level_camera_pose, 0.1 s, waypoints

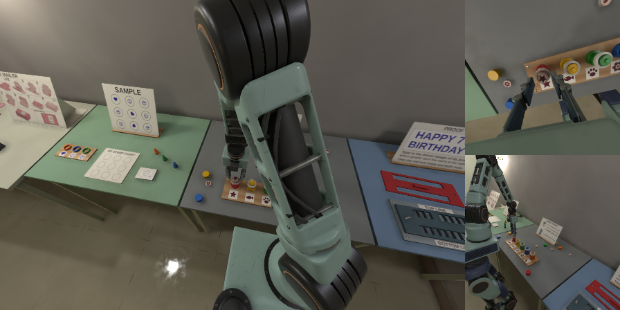R 14 664 359, 0 100 0, 98 0 -19, 44. Base. Camera 771, 0 81 58, 100 0 0
R503666340500600500598500481044 B500500500

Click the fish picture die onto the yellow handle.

R518663346500600500598500481044
